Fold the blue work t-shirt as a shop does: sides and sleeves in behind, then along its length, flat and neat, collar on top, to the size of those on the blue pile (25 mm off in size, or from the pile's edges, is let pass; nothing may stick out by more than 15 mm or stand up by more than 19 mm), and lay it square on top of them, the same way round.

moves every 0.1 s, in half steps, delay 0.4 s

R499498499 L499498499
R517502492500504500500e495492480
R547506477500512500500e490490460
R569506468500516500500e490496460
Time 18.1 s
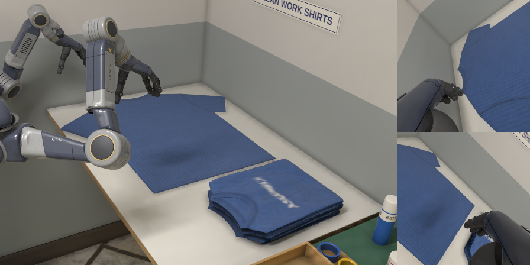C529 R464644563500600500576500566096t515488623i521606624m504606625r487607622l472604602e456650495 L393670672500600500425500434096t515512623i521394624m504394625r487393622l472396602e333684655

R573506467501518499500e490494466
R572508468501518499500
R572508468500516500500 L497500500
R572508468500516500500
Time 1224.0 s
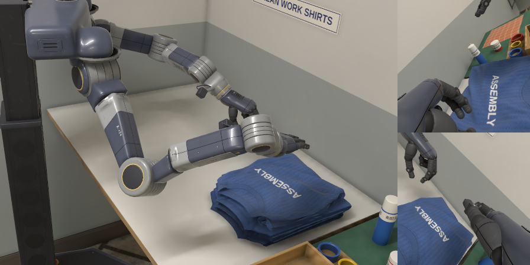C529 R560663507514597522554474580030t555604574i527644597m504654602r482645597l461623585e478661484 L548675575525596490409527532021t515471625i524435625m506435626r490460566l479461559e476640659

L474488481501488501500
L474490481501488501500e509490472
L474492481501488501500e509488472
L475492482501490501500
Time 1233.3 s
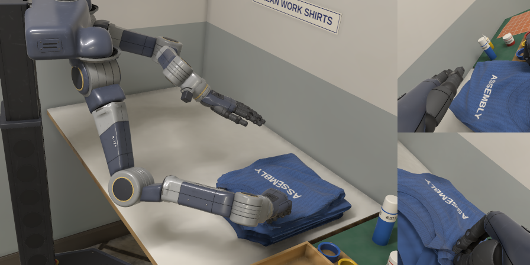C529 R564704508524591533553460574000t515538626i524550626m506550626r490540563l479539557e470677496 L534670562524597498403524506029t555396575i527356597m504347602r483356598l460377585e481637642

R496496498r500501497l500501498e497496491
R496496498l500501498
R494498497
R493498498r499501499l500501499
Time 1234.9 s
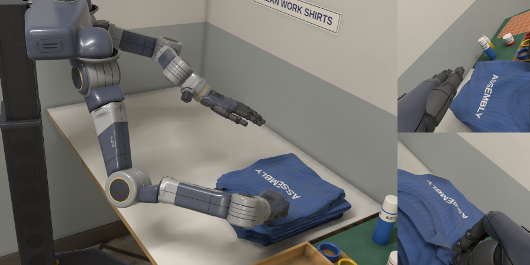C529 R562703506524591533553460574000t515538626i524550626m506550626r490543556l478542551e468677495 L534670562524597498403524506029t555396575i527356597m504347602r483356598l460377585e481637642

R494496497
R494496497
R494498497
R494498497
R494498497
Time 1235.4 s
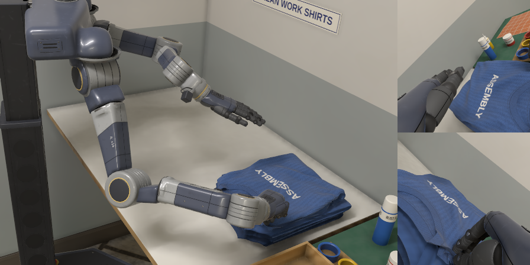C529 R561703505523591533553460574000t515538626i524550626m506550626r490543556l478542551e468677495 L534670562524597498403524506029t555396575i527356597m504347602r483356598l460377585e481637642

R494498497
R494498497
R494498497
hold
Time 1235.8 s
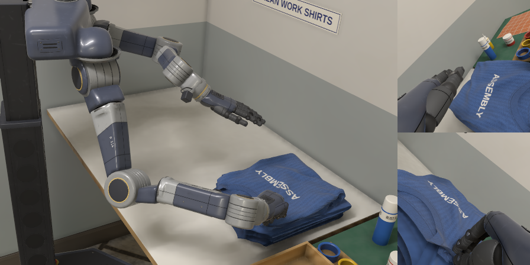C529 R561703505524591533553460574000t515538626i524550626m506550626r490543556l478542551e468677495 L534670562524597498403524506029t555396575i527356597m504347602r483356598l460377585e481637642

R496496498
hold
hold
R496498501
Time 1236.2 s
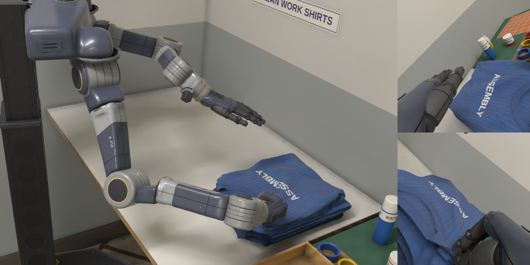C529 R560703504524591533553460574000t515538626i524550626m506550626r490543556l478542551e467677494 L534670562524597498403524506029t555396575i527356597m504347602r483356598l460377585e481637642

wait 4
Rt504537481i495485493m498485490r500500501l500499501
Rt502517493i498498498m499499496r500497503l501498503
Rt500496498i500510500m500511499r500498506l501498504
Rt500490499i500514501m500514500r500498509l501498507
Rt500486500i500516500m500514501
Rt500490500i499508499m500507500
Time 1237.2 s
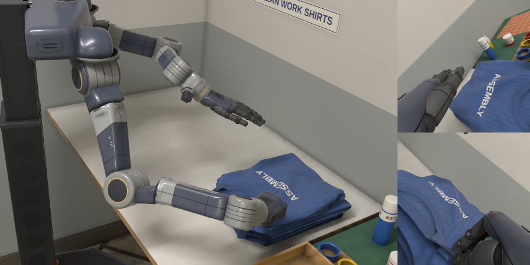C529 R560703503524591533553460574000t515539626i524550626m506550626r490543556l478542551e467677494 L534670562524597498403524506029t555396575i527356597m504347602r483356598l460377585e481637642

Rt500497500i499502499m500501500l500500502
hold
R497498500i500499500
R496500498
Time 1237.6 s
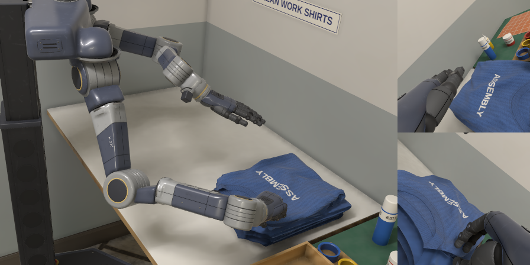C529 R560703503523591533553460574017t515532624i524563626m506564625r490540564l479539558e467677494 L534670562524597498403524506029t555396575i527356597m504347602r483356598l460377585e481637642

R494500497499500501500
R494500497497500503500
R494500497
R494502497499500501500
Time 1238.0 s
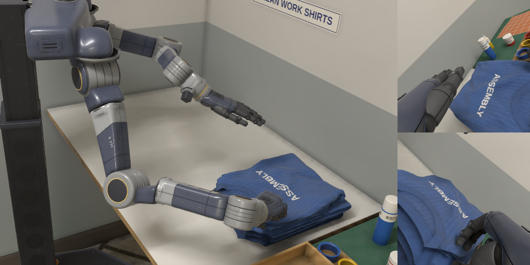C529 R560703503523591533553460574022t515528624i523565625m506565625r490540566l479539560e467677494 L534670562524597498403524506029t555396575i527356597m504347602r483356598l460377585e481637642

R496502498499500501500
R496500498496500501500
hold
R499496501499500501500
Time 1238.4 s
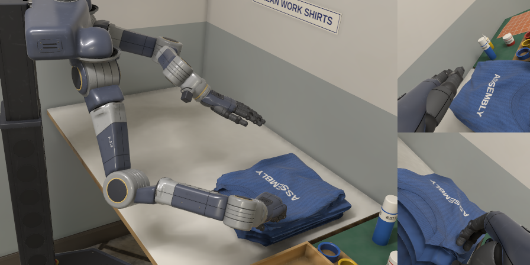C529 R559703502522592532554461575022t515528624i523565625m506565625r490540566l479539560e467676494 L534670562524597498403524506029t555396575i527356597m504347602r483356598l460377585e481637642

R497492503499500501500
R496486501
R496482501499500501500
R497478500497500503500
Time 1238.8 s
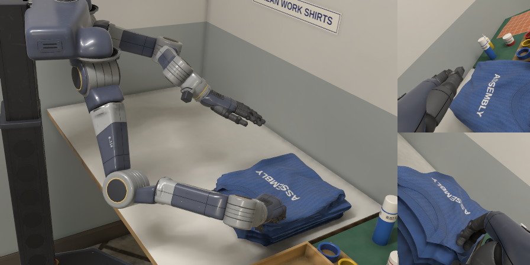C529 R559704502521593530554463576022t515528624i523565625m506565625r490540566l479539560e467676494 L534670562524597498403524506029t555396575i527356597m504347602r483356598l460377585e481637642

R497476500
R496474501497500500500
R496472501497500500500
R497470503497500503500
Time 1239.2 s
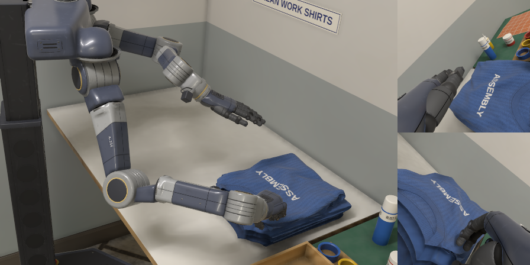C529 R559701502520594529555465576022t515528624i523565625m506565625r490540566l479539560e467676493 L534670562524597498403524506029t555396575i527356597m504347602r483356598l460377585e481637642

R499468501
R497468503
R497466503499498501500
R498466504
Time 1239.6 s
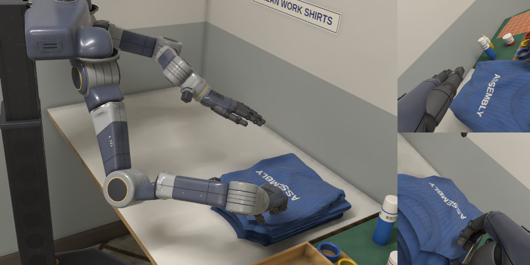C529 R558696501519594527555467577022t515528624i523565625m506565625r490540566l479539560e468675492 L534670562524597498403524506029t555396575i527356597m504347602r483356598l460377585e481637642

R500466506
R497466506497500500500e506486486
R497464506
R498464507499498501500
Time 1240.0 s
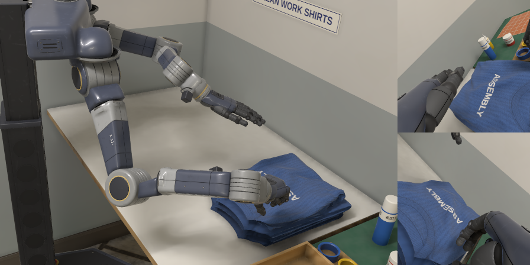C529 R558689502518595526555469578022t515528624i523565625m506565625r490540566l479539560e469673490 L534670562524597498403524506029t555396575i527356597m504347602r483356598l460377585e481637642

R500466508
R501466507
R498466507497500500500
R498468507
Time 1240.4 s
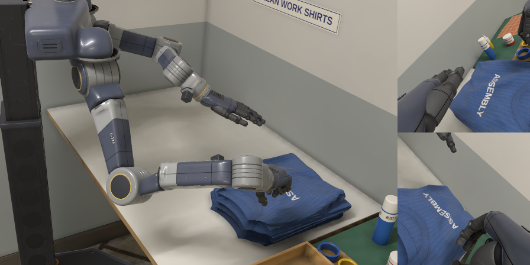C529 R558682503517595524555470578022t515528624i523565625m506565625r490540566l479539560e470670488 L534670562524597498403524506029t555396575i527356597m504347602r483356598l460377585e481637642

R500470508499498501500
R501470510
R501472510499498501500
R498472510
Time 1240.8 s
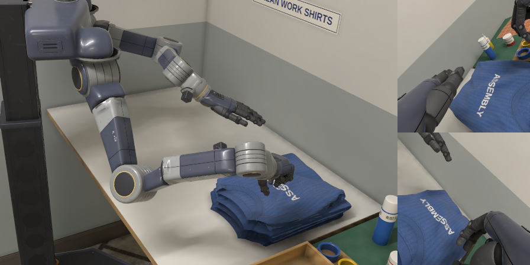C529 R559675504516596523554472579022t515528624i523565625m506565625r490540566l479539560e473667487 L534670562524597498403524506029t555396575i527356597m504347602r483356598l460377585e481637642

R498474510
R500476508
R501478507499500501500
R501480507
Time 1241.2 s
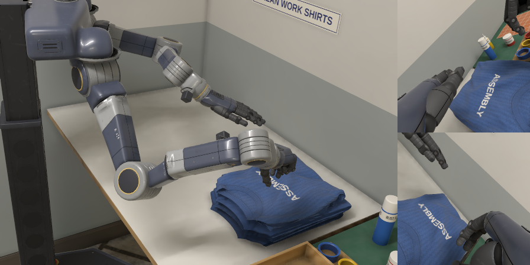C529 R559669506515596522554473580022t515528624i523565625m506565625r490540566l479539560e475665486 L534670562524597498403524506029t555396575i527356597m504347602r483356598l460377585e481637642

R498488507
hold
hold
R497498500
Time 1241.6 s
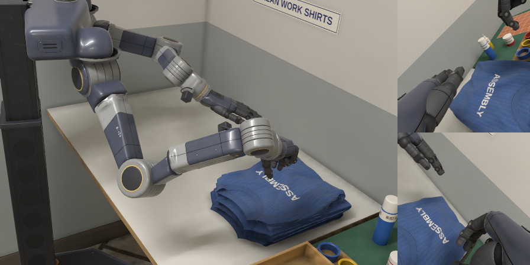C529 R560664507514597522554474580022t515528624i523565625m506565625r490540566l479539560e477662485 L534670562524597498403524506029t555396575i527356597m504347602r483356598l460377585e481637642

Rt508504500i501507501m500502501
Rt532517495i503531500m500512503r500500511l500500502
Rt548536482i503552492m500545503r498515540l499502521
Rt543551466i502561479m499574486r493561553l491530543
Rt516557457i501549472m498568477r493595527l481573531
Rt494544464i500527479m498541478r494590492l482580505
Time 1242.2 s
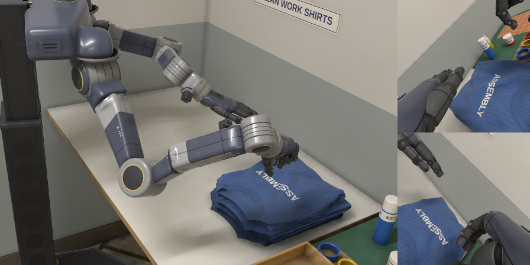C529 R560663507514597522554474580022t516529624i523566625m506565626r490540566l479539560e478662485 L534670562524597498403524506029t555396575i527356597m504347602r483356598l460377585e481637642

Rt486525480l487554484
Rt490508495i500504496m499508492l498519485
Rt495502500r500505495l500505494
R501502504 L501502501
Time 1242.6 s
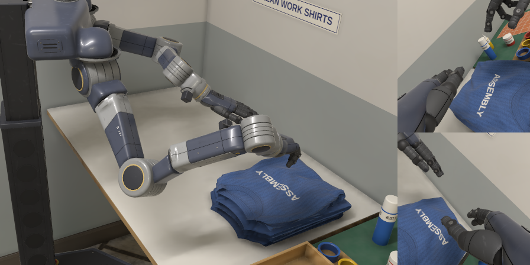C529 R560663507514597522554474580039t571579593i527632609m506635618r484593622l472567603e478662485 L534670562524597498403524506029t555396575i527356597m504347602r483356598l460377585e481637642

R508506509499502499500i500501499 L507508504500502497500
R514512512500504497500t500501499i500501498 L511512506
R514514512501506499500 L514512506499502499500
R515516513501506499500 L515512505499502499500
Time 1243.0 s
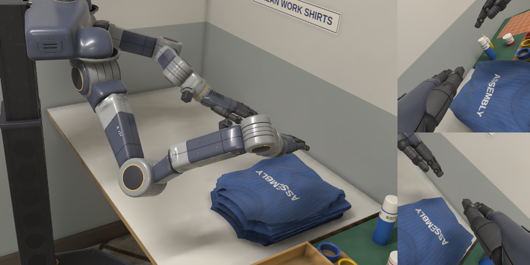C529 R560663507514597522554474580030t557603575i527644597m504652603r482644599l460621587e478662485 L534670562524597498403524506029t555396575i527356597m504347602r483356598l460377585e481637642

R517516515501506499500i500501498e501504504 L515514505500502497500
R517516515501506499500t501500500i500501498 L515516505500502497500
R518518513501506499500i500502497 L517518506500504497500
R519520518502506496500i500502497 L517518506e498502507
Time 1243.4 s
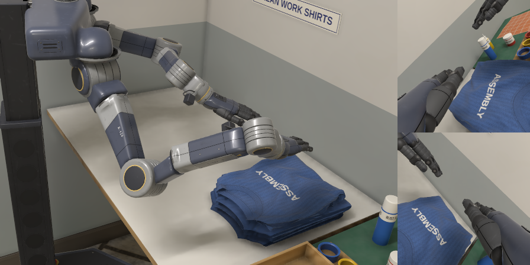C529 R563666509515596522556473578030t556604574i527643598m504653602r482645598l460622586e479663486 L536672563525597498403525507029t555396575i527356597m504347602r482356598l460377585e480639643

R521522519502506496500 L518520508497502497500
R522524518501508499500t499500500 L520520506499504496500
R522524518501508499500 L520522506500504497500
R521526519502508496500 L520522503500504497500
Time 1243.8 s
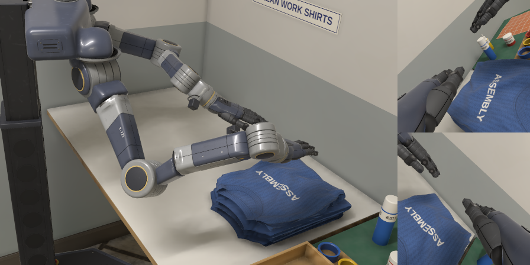C529 R568670512517596522559472576029t557604574i526641600m504653602r482645598l460622585e479664488 L541676563526596498404527510029t555396575i527356597m504347602r482356598l460377585e480641644

R521526519502508496500 L520524503499504496500
R522526518501508499500 L520524503
R523528519501508499500 L520524506499502496500
R523528519502508496500 L521526505499504496500
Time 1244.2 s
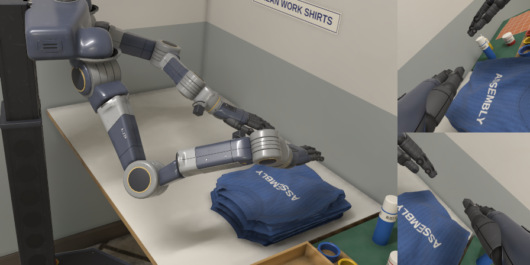C529 R573676516520595523563470572028t556604574i526641600m504653602r482645598l460622585e480667491 L545681564528596497405528512029t555396575i527356597m504347602r482356598l460377585e479642645

R523530519502510496500 L521526505499504496500
R522530520503510497500 L520526503499504496500e499504496
R521530519503508497500 L520526503500504497500
R521530519502508496500 L520526503500504497500
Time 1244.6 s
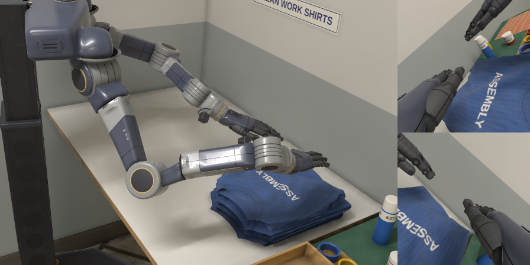C529 R579682520522595523567468568028t556604574i526641600m504653602r482645598l460622585e481669494 L551686565530595495406531514029t555396575i527356597m504347602r482356598l460377585e478645644

R522530520502510496500 L520528503499504496500
R522530520503510497500 L518528505499504496500
R521530519501508499500 L517528503497504497500
R519532520500508497500 L517528501499504496500
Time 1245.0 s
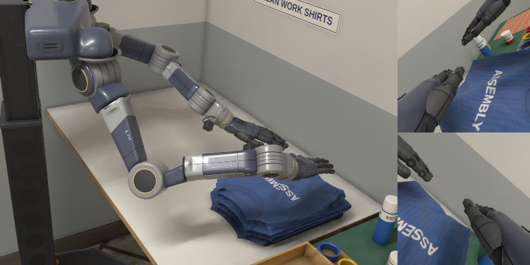C529 R584689524526594523570466562028t556604574i526641600m504653602r482645598l460622585e481672498 L556692566532594494407533517029t555396575i527356597m504347602r482356598l460377585e478646644

R519530520502508496500 L518528502499504496500
R521530519503508494500 L520526501
R522530520503508494500 L520526501500504497500
R521530522502506496500 L517526501500504497500
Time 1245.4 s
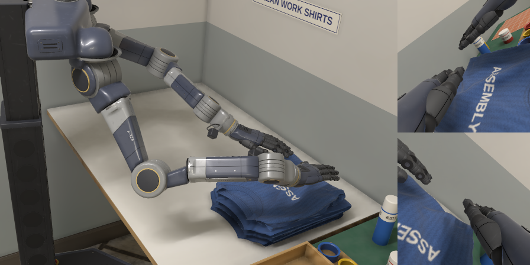C529 R590696528528593523574464557028t556604574i526641600m504653602r482645598l460622585e482673502 L561699566534594493408535520029t555396575i527356597m504347602r482356598l460377585e477649642

R516530520502506496500 L516526502499504496500
R512528516502506496500e507500510 L511526500
R508530512502506496500 L508526500499502499500
R505528506502504496500 L503524500499502499500
